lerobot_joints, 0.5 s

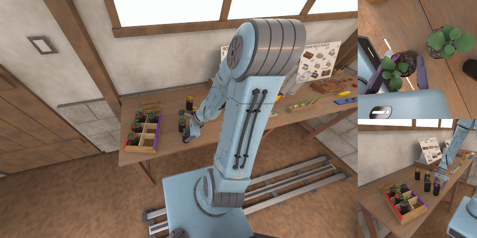R joints 15 17 3 144 53 39 25, 377 32 78, 13 49 -86, 97 -25 0, 64. Torso joints 451. Camera 15 167 633, 62 -15 -77, -23 -97 0
{"j1.pos": 14.7, "j2.pos": 17.4, "j3.pos": 3.1, "j4.pos": 143.8, "j5.pos": 52.6, "j6.pos": 39.1, "j7.pos": 25.3, "grip.pos": 89, "t1.pos": 450.5}

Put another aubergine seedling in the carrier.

{"j1.pos": 14.8, "j2.pos": 17.7, "j3.pos": 3.4, "j4.pos": 144.4, "j5.pos": 54.2, "j6.pos": 38.4, "j7.pos": 24.0, "grip.pos": 52, "t1.pos": 450.5}
